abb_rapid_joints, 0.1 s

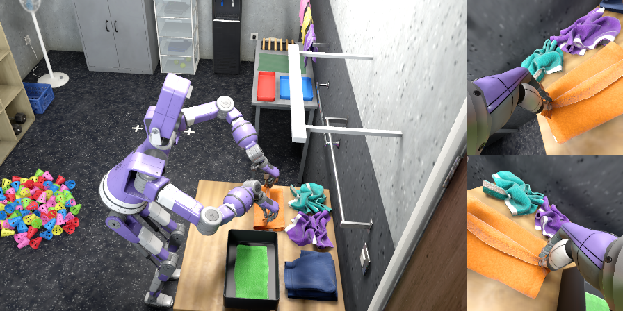R joints 99 28 -85 89 44 -71 67, 596 -57 855, -7 0 -100, 100 1 -7, 0, tips 15 37 125, 21 51 126, 3 52 126, -12 47 122. L joints 122 38 -119 93 57 -49 75, 596 157 857, -8 0 -100, -100 -1 8, 0, tips 16 -39 125, 22 -52 126, 4 -49 125, -12 -47 121. Torso joints 416. Base. Camera 514 -1388 2391, -5 75 -66, 100 9 2
T_ROB_R: MoveAbsJ [98.5,27.5,-85.4,88.8,43.6,-70.6,67.1], vmax, fine, tool0;
T_ROB_R: g_MoveTo 0.0;
T_ROB_R: Set_thumb [15.0,37.3,124.9];
T_ROB_R: Set_index [21.3,51.5,125.7];
T_ROB_R: Set_middle [3.3,52.0,125.8];
T_ROB_R: Set_ring [-12.4,46.9,121.9];
T_ROB_L: MoveAbsJ [122.2,37.7,-119.4,93.4,57.0,-48.9,74.8], vmax, fine, tool0;
T_ROB_L: g_MoveTo 0.0;
T_ROB_L: Set_thumb [16.0,-38.6,125.4];
T_ROB_L: Set_index [22.2,-52.3,126.3];
T_ROB_L: Set_middle [3.9,-49.3,124.9];
T_ROB_L: Set_ring [-12.2,-46.6,121.4];
Set_torso [416.4];
Set_base [0.0,0.0,0.0];

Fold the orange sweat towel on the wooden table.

T_ROB_R: MoveAbsJ [97.8,24.6,-85.3,80.8,45.1,-67.2,63.2], vmax, fine, tool0;
T_ROB_R: Set_thumb [19.8,74.9,105.1];
T_ROB_R: Set_index [18.5,29.9,115.5];
T_ROB_R: Set_middle [4.8,40.2,119.8];
T_ROB_R: Set_ring [-12.4,46.8,121.9];
T_ROB_L: MoveAbsJ [119.7,34.0,-119.6,85.2,60.7,-45.8,70.4], vmax, fine, tool0;
T_ROB_L: Set_thumb [19.8,-78.5,104.3];
T_ROB_L: Set_index [18.9,-27.6,113.9];
T_ROB_L: Set_middle [4.8,-39.7,119.1];
Set_base [-0.1,0.0,0.0];
